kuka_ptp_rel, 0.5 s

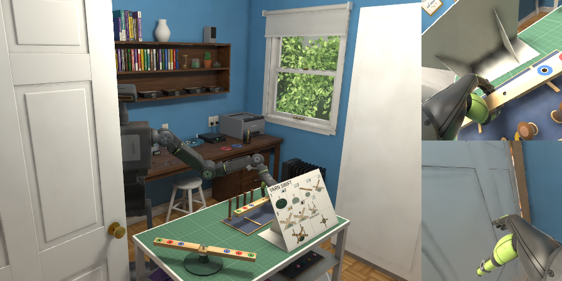R joints 67 78 -9 139 -111 87 -74, 391 -279 536, 70 51 -50, 69 -66 29, 96, tips 15 -12 123, 21 106 124, 4 106 125, -13 107 122, -28 104 102. L joints 6 47 63 64 39 -81 -33, 282 752 87, 4 -8 -100, -87 -50 1, 29, tips 15 -24 124, 24 -68 125, 7 -68 125, -10 -41 58, -21 -40 52. Torso joints 460. Base. Camera 1803 33 886, -93 24 -27, 25 97 1

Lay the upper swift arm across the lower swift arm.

R: PTP_REL {A1 0.25, A2 -0.15, A3 -0.15, A4 0.05, A5 -0.03, A6 0.20, A7 0.03}
L: PTP_REL {A1 4.28, A2 -10.12, A3 -10.36, A4 22.67, A5 -11.10, A6 -6.28, A7 22.28}
L: GRIP(14.6)
L: SET_ring({ring_x -0.9, ring_y -1.0, ring_z -1.0})
L: SET_little({little_x -0.5, little_y -1.0, little_z -1.0})
